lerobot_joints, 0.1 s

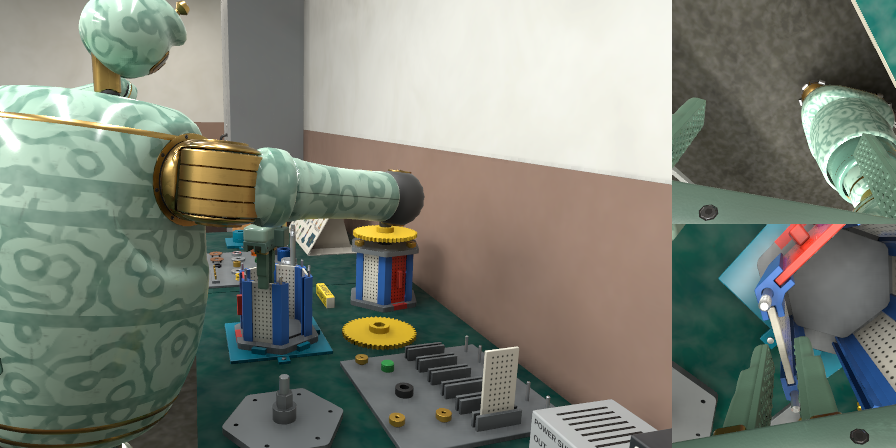R joints 92 24 -88 119 119 -113 23, 387 -51 155, 0 0 -100, 95 31 0, 17. L joints 149 80 -117 118 156 -133 87, 382 399 322, 0 1 -100, 0 -100 -1, 110. Torso joints 270. Base. Camera -400 -737 487, 82 54 -20, 55 -83 1
{"right_j1.pos": 91.7, "right_j2.pos": 23.9, "right_j3.pos": -87.9, "right_j4.pos": 118.6, "right_j5.pos": 119.1, "right_j6.pos": -112.7, "right_j7.pos": 23.2, "right_grip.pos": 15, "left_j1.pos": 148.8, "left_j2.pos": 80.1, "left_j3.pos": -116.9, "left_j4.pos": 117.8, "left_j5.pos": 155.7, "left_j6.pos": -133.3, "left_j7.pos": 87.1, "left_grip.pos": 100, "t1.pos": 270.4, "forward.pos": 0.0, "left.pos": 0.0, "turn_left.pos": 0.0}

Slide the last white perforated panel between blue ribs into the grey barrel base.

{"right_j1.pos": 95.7, "right_j2.pos": 25.7, "right_j3.pos": -85.6, "right_j4.pos": 119.7, "right_j5.pos": 125.5, "right_j6.pos": -115.0, "right_j7.pos": 22.8, "right_grip.pos": 15, "left_j1.pos": 149.0, "left_j2.pos": 80.1, "left_j3.pos": -116.9, "left_j4.pos": 117.8, "left_j5.pos": 155.9, "left_j6.pos": -133.4, "left_j7.pos": 87.2, "left_grip.pos": 100, "t1.pos": 269.7, "forward.pos": 0.0, "left.pos": 0.0, "turn_left.pos": 0.0}
